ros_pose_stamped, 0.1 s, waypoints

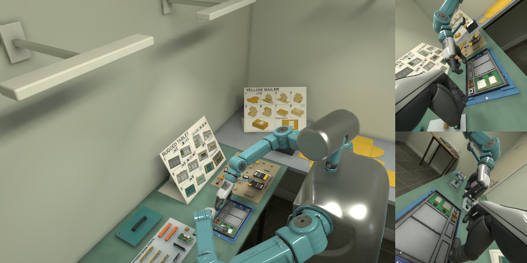R 481 11 42, 4 12 -99, 14 98 12, 26, tips 16 18 107, 16 75 108, 6 43 74. L 465 152 61, 3 -8 -100, -42 90 -8, 0, tips 21 -44 80, 18 -48 125, 6 -43 74. Base. Camera 14 922 1145, 46 -70 -55, -84 -54 -2
right_pose: {position: {x: 0.4805, y: 0.0106, z: 0.0415}, orientation: {x: 0.074, y: 0.995, z: 0.062, w: 0.015}}
right_gripper: {position: 0.0260}
right_thumb: {thumb_x: 0.0160, thumb_y: 0.0184, thumb_z: 0.1071}
right_index: {index_x: 0.0162, index_y: 0.0753, index_z: 0.1080}
right_middle: {middle_x: 0.0063, middle_y: 0.0435, middle_z: 0.0741}
left_pose: {position: {x: 0.4649, y: 0.1517, z: 0.0611}, orientation: {x: -0.217, y: 0.975, z: -0.042, w: 0.008}}
left_gripper: {position: 0.0000}
left_thumb: {thumb_x: 0.0211, thumb_y: -0.0439, thumb_z: 0.0802}
left_index: {index_x: 0.0175, index_y: -0.0480, index_z: 0.1246}
left_middle: {middle_x: 0.0059, middle_y: -0.0432, middle_z: 0.0742}
base: {forward: 0.0000, left: 0.0000, turn_left: 0.000}

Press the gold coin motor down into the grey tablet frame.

right_pose: {position: {x: 0.4868, y: -0.1151, z: 0.0451}, orientation: {x: 0.271, y: 0.958, z: 0.082, w: 0.053}}
right_gripper: {position: 0.0269}
right_thumb: {thumb_x: 0.0157, thumb_y: 0.0183, thumb_z: 0.1072}
right_index: {index_x: 0.0160, index_y: 0.0751, index_z: 0.1080}
right_middle: {middle_x: 0.0063, middle_y: 0.0436, middle_z: 0.0738}
left_pose: {position: {x: 0.4729, y: 0.0717, z: 0.0399}, orientation: {x: -0.217, y: 0.971, z: -0.096, w: 0.023}}
left_thumb: {thumb_x: 0.0214, thumb_y: -0.0442, thumb_z: 0.0805}
left_index: {index_x: 0.0170, index_y: -0.0484, index_z: 0.1247}
left_middle: {middle_x: 0.0058, middle_y: -0.0432, middle_z: 0.0741}
base: {forward: 0.0004, left: -0.0004, turn_left: 0.000}
